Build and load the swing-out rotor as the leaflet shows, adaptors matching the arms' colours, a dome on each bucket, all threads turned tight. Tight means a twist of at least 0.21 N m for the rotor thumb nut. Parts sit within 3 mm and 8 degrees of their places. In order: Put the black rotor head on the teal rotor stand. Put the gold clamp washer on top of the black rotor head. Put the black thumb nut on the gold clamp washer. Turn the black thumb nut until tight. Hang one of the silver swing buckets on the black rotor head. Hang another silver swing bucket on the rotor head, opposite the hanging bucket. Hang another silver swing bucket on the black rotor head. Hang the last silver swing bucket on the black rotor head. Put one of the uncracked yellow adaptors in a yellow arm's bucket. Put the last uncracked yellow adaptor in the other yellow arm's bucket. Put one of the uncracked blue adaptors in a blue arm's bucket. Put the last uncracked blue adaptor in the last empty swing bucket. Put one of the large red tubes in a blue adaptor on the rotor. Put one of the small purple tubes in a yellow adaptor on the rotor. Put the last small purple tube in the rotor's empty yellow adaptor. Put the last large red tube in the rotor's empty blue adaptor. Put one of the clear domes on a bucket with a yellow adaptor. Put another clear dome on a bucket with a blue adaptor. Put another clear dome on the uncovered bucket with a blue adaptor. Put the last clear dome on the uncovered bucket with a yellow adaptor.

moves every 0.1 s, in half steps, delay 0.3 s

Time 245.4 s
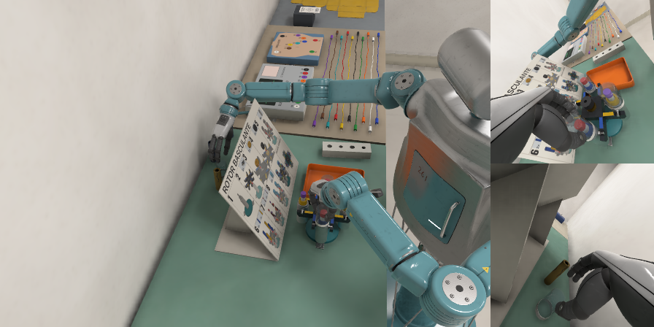C543 R469733507486595472456469416050t515514624i524580625m506579625e554694536 L543715425501600502539501408030t515475624i524430625m506431625e587678341

L500500504
L498500504
L496500502
L496500500
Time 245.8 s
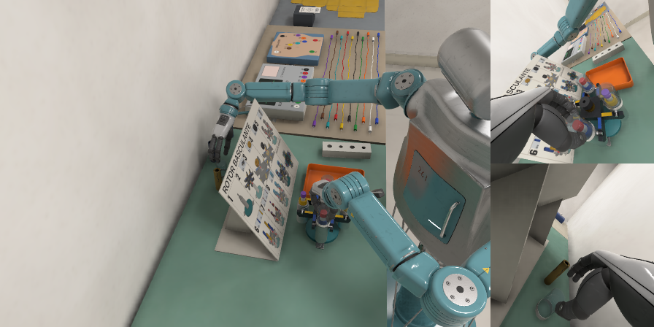C543 R469733507486595472456469416050t515514624i524580625m506579625e554694536 L544715425501600502538501408030t515475624i524430625m506431625e587679341

L496500498
L500502498
L502504498
hold
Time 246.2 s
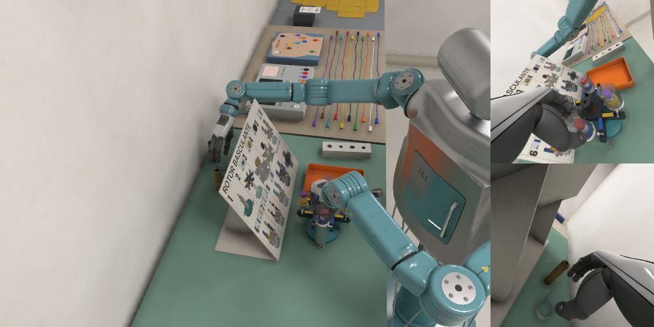C543 R469733507486595472456469416050t515514624i524580625m506579625e554694536 L543715426501600502539501408030t516475624i524430625m506431625e587679342

hold
hold
hold
hold
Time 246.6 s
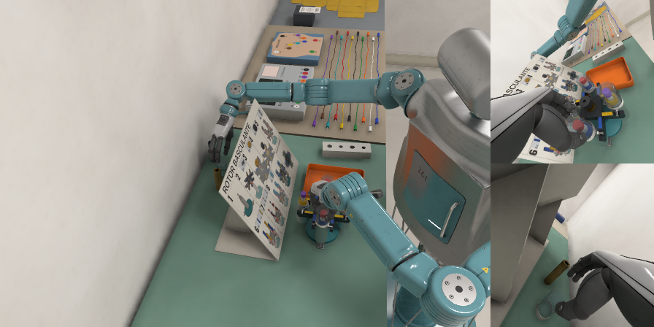C543 R469733507486595472456469416050t515514624i524580625m506579625e554694536 L543716425501600502539501408030t516475624i524430625m506431625e587679341

R498522498t500502500i500499500m500499500 L500504500
R496546496t500506500i500497500m500497500 L500508500t500490498i500505499m500503499
R496556496t500505500i500495500m500495500 Lt500497500i500502500m500501500
R498546498t500504500i500495500m500495500 L500502498500498500500t500501500i500499500m500499500
R500528498t500504500i500495500m500495500 L500500498t500501500
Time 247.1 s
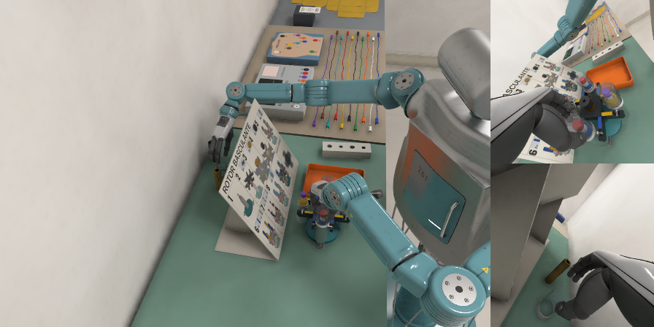C543 R469737507486595472456469416047t515516624i524579625m506578625e553695534 L543717425501600502539501408030t515475624i524430625m506431625e587680341

Ri500495500m500495500 L500496500t500501500i500498500m500498500
R500502500t500504500i500495500m500495500 L500476500t500502500i500497500m500497500
Rt500504500i500495500m500495500 L502454500t500505500i500495500m500495500e496468500
Rt500501500i500499500m500499500 L512448494i500497500
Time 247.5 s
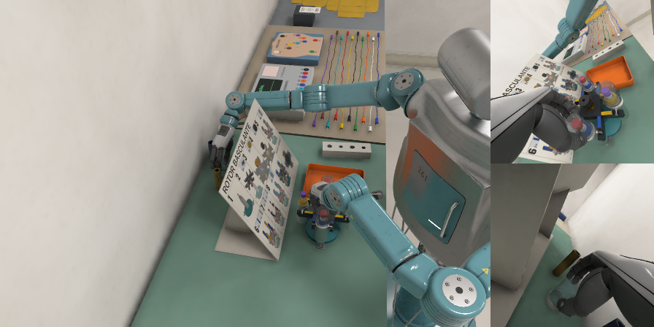C543 R469744506486595472456469416036t515521624i524572625m506572625e552697531 L543717425501600502539501408034t515478625i524429625m506429625e587679341

Rt500506499i500498499m500498499 L525456483t500503500
Rt501511498i499496499m500496498 L549474462
R500496500t501513497i499494499m500494498 L568494442498500500500
R500476504 L573522427
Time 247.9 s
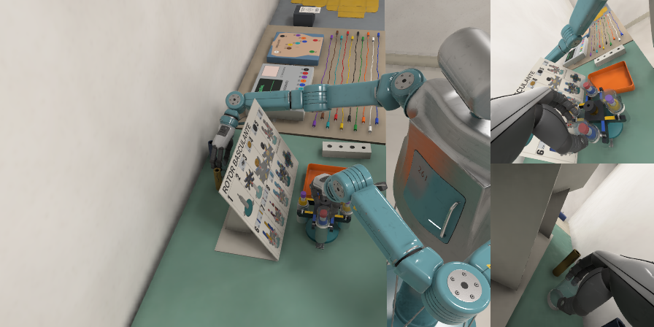C543 R469744506486595472456469416034t515521625i524570625m506570626e552697531 L546707424501600502539501408042t515482625i524425625m506424625e588674339

R498450510t501513497i499493499m500493498 L569544425498500500500
R497424518500498500500 L558554440
R497406524 L545550458
R501394526500496500500 L525532479
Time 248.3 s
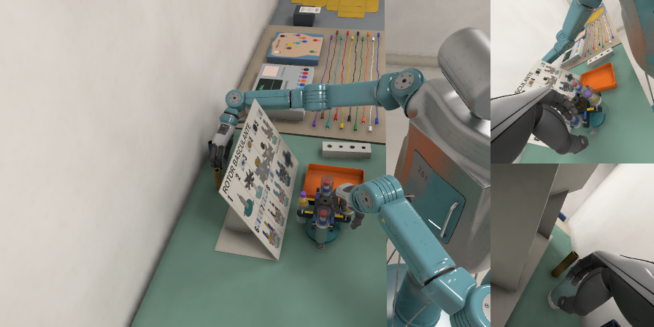C543 R469739507486595472456469416031t515523624i524569625m506570625e552695533 L560710410500600501539501408043t515482625i524425625m506424625e601676325

R507392522
R515390517500498500500e505454530
R520390511500498500500
R528392505500496500500
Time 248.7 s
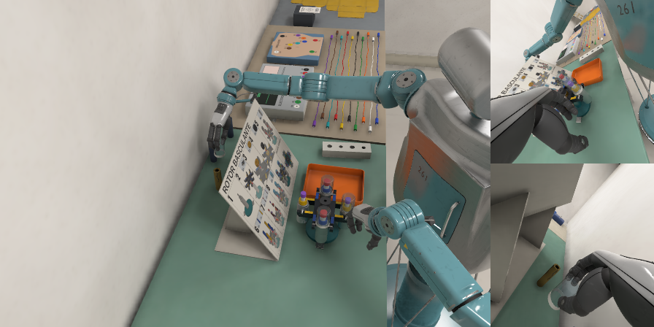C543 R469718512486595472458469415031t515523624i524569626m507569625e552687537 L566717405500600501539501408043t515482625i524425625m506424625e608680320

R532394499
R538396493
R545398484500498498500
R551404474500496498500
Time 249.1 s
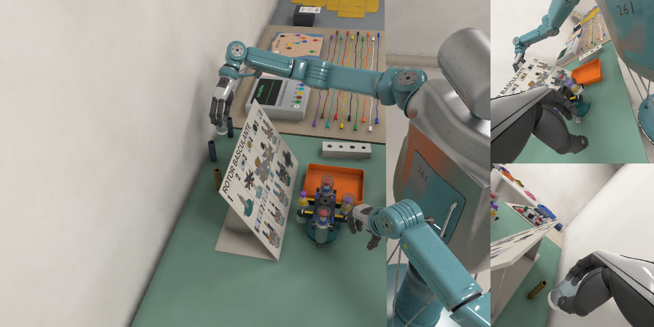C543 R474696513486595472460469414031t515523624i524569626m507569625e554679542 L566717405500600500539500408043t515482625i524425625m506424625e608680320

R555410466498496500500
R558418456498496500500e517480519
R562428446498496500500 Le500492498
R564442432498496500500
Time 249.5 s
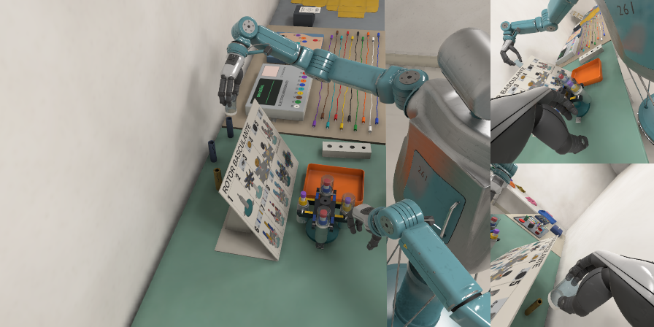C543 R484675509487595472461469413031t515523624i524569626m507569625e557674546 L566717405500600500539500408043t515482625i524425625m506424625e608680320

R563458420498496500500
R561480412500496498500
R555498406500494498500
R547518402
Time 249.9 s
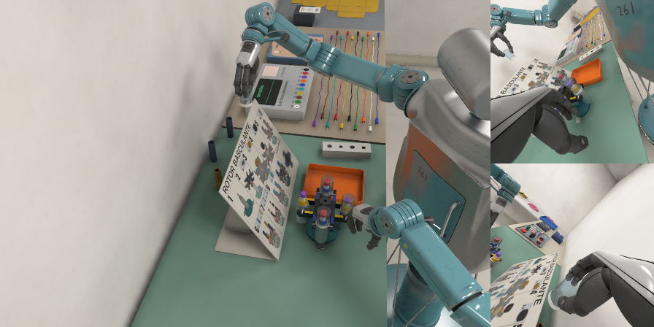C543 R498663495487595472463469412031t515523624i524569626m507569625e559672549 L566717405500600500539500408043t515482625i524425625m506424625e608679319

R541532402498496500500
R537546407498496500500
R537556411498494500500
R539566417
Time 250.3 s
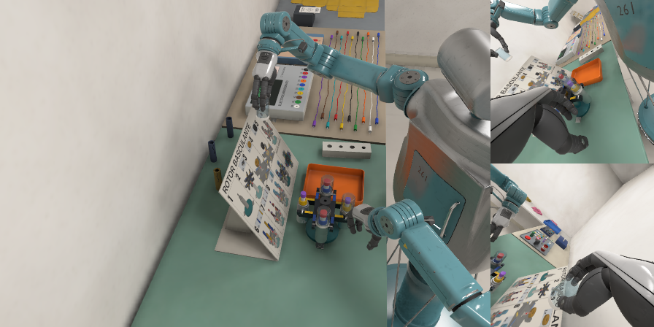C543 R508666475489595472465470411031t515523624i524569626m507569625e558674548 L566717405500600500539500408043t515482625i524425625m506424625e608679319

R545570426498496500500e502522498
R554574436498496500500e508520504
R558576446500496500500
R558580452500496500500
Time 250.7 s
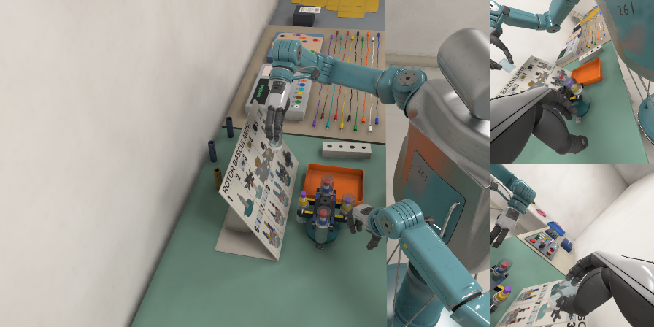C543 R517679458489595471468469410031t515523624i524569626m507569625e557679546 L566717405500600500539500408043t515482625i524425625m506424625e608679319

R555580458500496500500
R543568466498496498500
R529552475
R513528486500498500500
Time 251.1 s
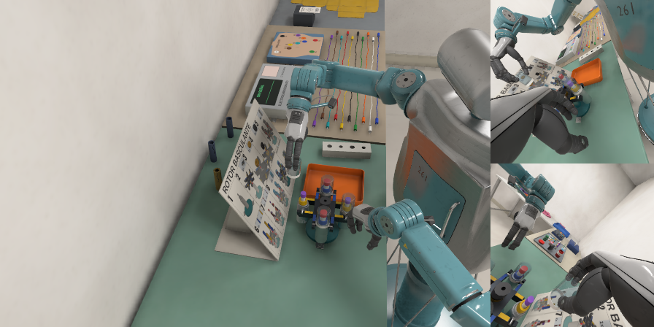C543 R528695447490595471470469410031t515523624i524569626m507569625e559685547 L566717405500600500539500408043t515482625i524425625m506424625e608679319

R504510494
hold
hold
hold
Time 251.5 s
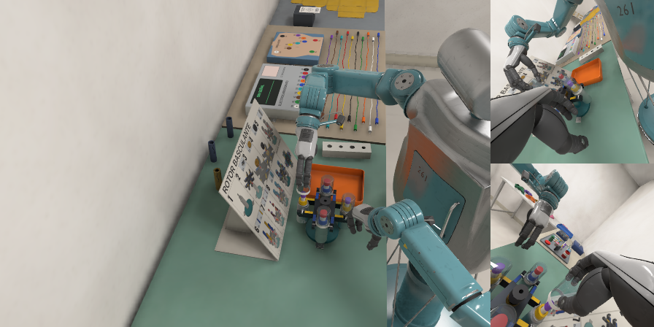C543 R532702444491595471472469409031t515523624i524569626m507569625e560688546 L566717405500600500539500408043t515482625i524425625m506424625e608679319

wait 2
R500500500502500496500
R498502500504500492500
R498502500504500490500
R498504500504500492500
R498508500
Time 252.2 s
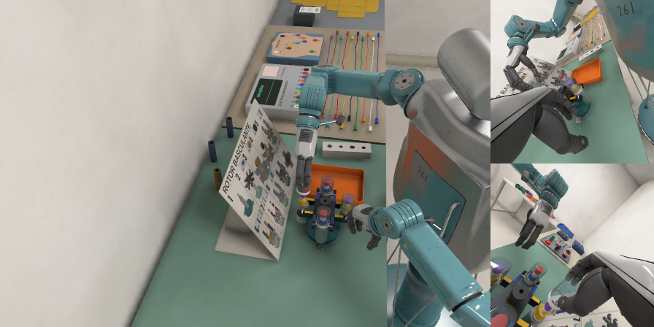C543 R532702444493596472471471409031t515523624i524569626m507569625e559688545 L566717405500600500539500408043t515482625i524425625m506424625e608679319

R498516500502500498500
R500528502
R500540502
R500546500
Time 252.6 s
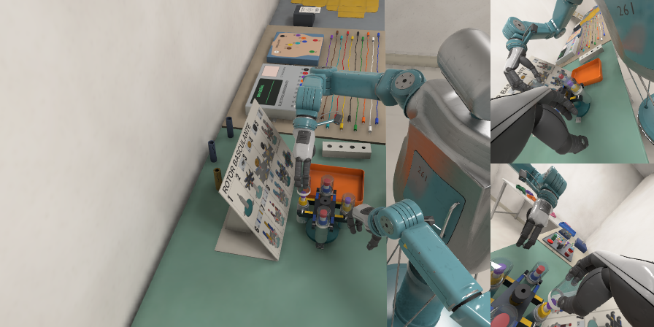C543 R532704444497596473470474408031t515523624i524569626m507569625e558688544 L566717405500600500539500408043t515482625i524425625m506424625e608679319

R500546500
R500534500
R500520500
R500510500
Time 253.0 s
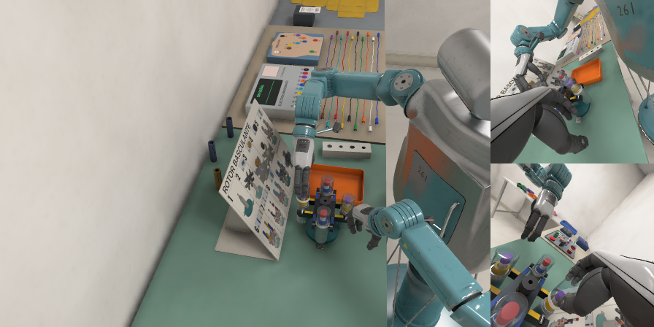C543 R532713444497596474470474408031t515523624i524569626m507569625e560691545 L566717405500600500539500408043t515482625i524425625m506424625e608679319

R500506500
hold
R500502500
hold
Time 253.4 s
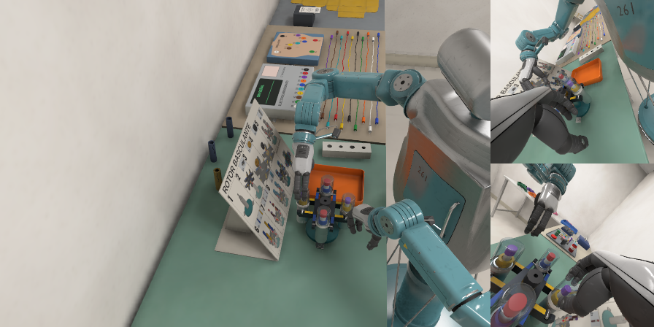C543 R532716444497596474470474408031t515523624i524569626m507569625e561692546 L566717405500600500539500408043t515482625i524425625m506424625e608679319

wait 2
R500504500
R500506500t500510498i500495499m500496499
R500506500t500503500i500498500m500498500
R500502500500498500500t500499500i500501500m500501500
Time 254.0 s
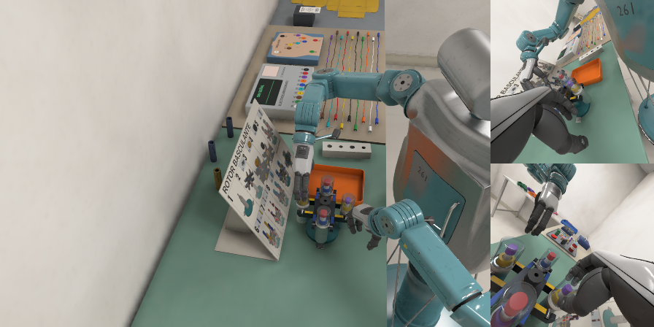C543 R532716444497596474470474408031t515523624i524569626m507569625e561692546 L566717405500600500539500408043t515482625i524425625m506424625e608679319

Rt500499500i499502500m500501500
R500496500t500499500i500502500m500502500
R500480500t500498500i500503500m500503500
R500462500t500496500i500504500m500504500
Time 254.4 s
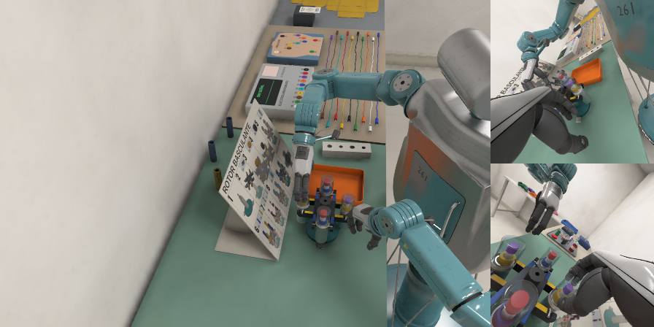C543 R532717444497596474470474408034t515521624i524570626m507570625e561693546 L566717405500600500539500408043t515482625i524425625m506424625e608679319

R498450500t500497500i500504500m500504500
R494444504502500500500t500499500i500502500m500502500
R481444519506500498500t500495500i500506500m500506500
R465446537512500498500t500489500i500511500m500511500
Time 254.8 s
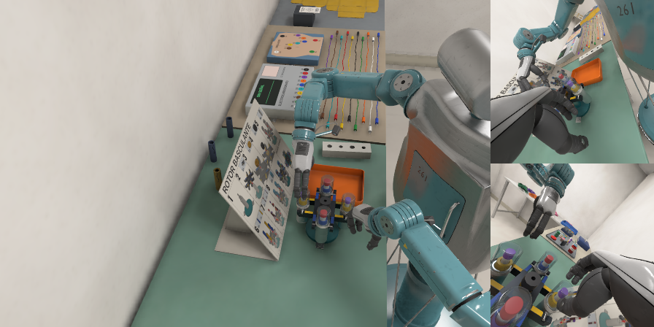C543 R532710444497596474471474408042t515518624i524575626m507574625e560691545 L566717405500600500539500408043t515482625i524425625m506424625e608679319

R454454552514502499500t500487500i500513500m500513500
R448462558514502499500
R456470548512500498500
R467476533508500498500
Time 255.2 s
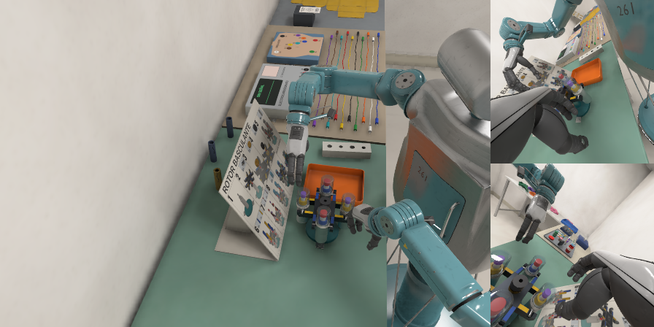C543 R526700451498598480470481407062t515509625i524585626m507585625e557685545 L566717405500600500539500408043t515482625i524425625m506424625e608679319

R483486515504500500500
hold
hold
hold
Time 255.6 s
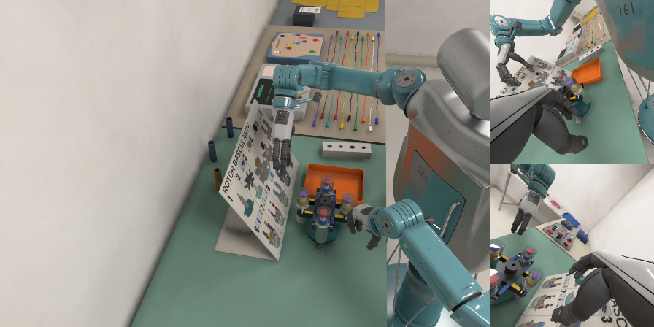C543 R518695459499599486470486406070t515504624i524589626m507589625e556682544 L566717405500600500539500408043t515482625i524425625m506424625e608679319

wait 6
R500500502
hold
hold
hold
hold
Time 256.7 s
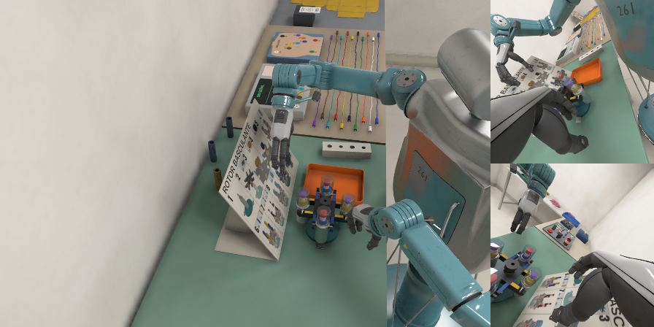C543 R519695459499599486470487406070t515504624i524589626m507589625e556682544 L566717405500600500539500408043t515482625i524425625m506424625e608679319

hold
hold
hold
hold
